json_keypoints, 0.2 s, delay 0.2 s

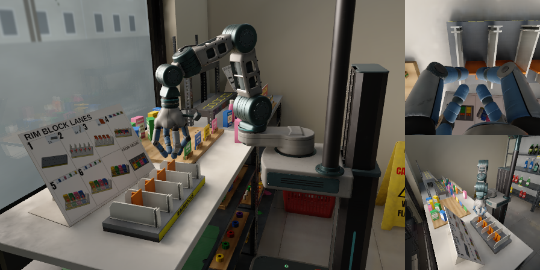R 454 276 1002, 3 2 -100, 73 68 3, 26, tips 0 -23 157, 22 0 157, 0 23 158, -22 0 157. Base. Camera 5 1202 1395, 32 -89 -31, -94 -33 -4
{"arm": {"points": [450.8, 273.7, 1122.0, 437.4, 260.0, 1001.3, 471.2, 291.7, 1002.8], "thumb": [0.0, -22.7, 157.4], "index": [22.5, 0.0, 157.3], "middle": [0.0, 22.6, 157.5], "ring": [-22.2, 0.0, 157.4]}, "base": [0.0, 0.0, 0.000]}

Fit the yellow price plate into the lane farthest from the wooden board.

{"arm": {"points": [456.0, 189.2, 1157.7, 442.3, 175.2, 1037.1, 476.1, 206.9, 1038.5], "thumb": [0.0, -22.7, 156.7], "index": [23.0, 0.0, 156.9], "middle": [0.0, 22.4, 157.6], "ring": [-22.1, 0.0, 157.4]}, "base": [0.1, 0.0, 0.000]}
